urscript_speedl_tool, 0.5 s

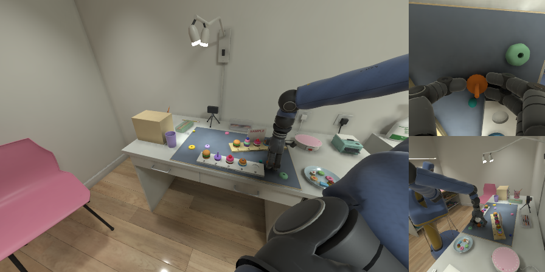R 357 520 560, 0 100 0, -31 0 -95, 33, tips 0 -30 158, 15 25 160, -15 25 160. Base. Head -37 31. Camera 534, 0 52 86, 100 0 0

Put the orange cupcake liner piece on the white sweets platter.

speedl(in_tool([-0.032, 0.024, -0.061, 0.00, 0.00, 0.00]), a=5)
rq_move(226)
set_thumb([0.000, 0.003, -0.001])
set_index([0.000, 0.000, 0.000])
set_middle([0.000, -0.004, -0.001])
set_base([0.000, 0.000, 0.000])
set_head([0.00, 0.00])
